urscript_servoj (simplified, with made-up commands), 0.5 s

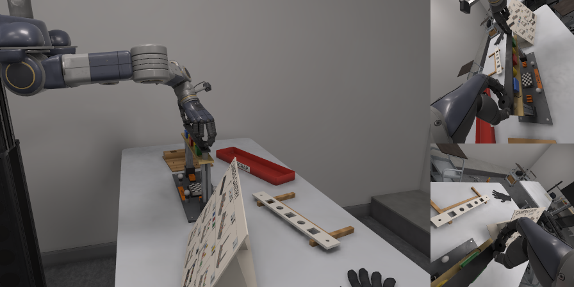R joints 7 92 -103 72 67 -102 129, 550 -87 1022, 0 0 -100, 44 -90 0, 28, tips 16 24 124, 24 68 125, 6 67 125, -10 40 64, -21 39 57. L joints 57 79 -84 73 106 -69 -55, 548 264 1023, 0 0 -100, -43 90 0, 28, tips 15 -25 124, 24 -68 125, 6 -69 125, -10 -41 63, -21 -39 57. Torso joints 657. Base. Camera 334 -1144 1340, 22 93 -29, 97 -24 -2
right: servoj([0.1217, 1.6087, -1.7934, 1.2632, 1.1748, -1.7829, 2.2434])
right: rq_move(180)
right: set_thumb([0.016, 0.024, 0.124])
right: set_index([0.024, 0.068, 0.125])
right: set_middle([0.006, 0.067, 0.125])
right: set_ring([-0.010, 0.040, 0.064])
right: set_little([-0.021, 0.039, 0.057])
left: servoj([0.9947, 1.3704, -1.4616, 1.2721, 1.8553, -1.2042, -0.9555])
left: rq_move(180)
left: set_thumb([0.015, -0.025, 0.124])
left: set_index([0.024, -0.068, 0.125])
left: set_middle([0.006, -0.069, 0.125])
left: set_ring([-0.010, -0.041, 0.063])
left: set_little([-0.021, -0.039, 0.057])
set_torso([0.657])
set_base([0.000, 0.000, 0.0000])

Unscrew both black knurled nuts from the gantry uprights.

right: servoj([0.3838, 1.6656, -1.8352, 1.6103, 0.9899, -1.3457, 1.7083])
right: rq_move(221)
right: set_thumb([0.015, 0.040, 0.120])
right: set_index([0.023, 0.059, 0.124])
right: set_middle([0.006, 0.059, 0.123])
right: set_ring([-0.010, 0.040, 0.058])
right: set_little([-0.021, 0.040, 0.053])
left: servoj([1.1032, 1.4723, -1.6395, 1.6410, 1.3052, -0.8829, 0.2479])
left: rq_move(220)
left: set_thumb([0.017, -0.040, 0.120])
left: set_index([0.023, -0.059, 0.123])
left: set_middle([0.006, -0.060, 0.123])
left: set_ring([-0.009, -0.041, 0.058])
left: set_little([-0.021, -0.040, 0.053])
set_base([0.000, 0.000, 0.0003])
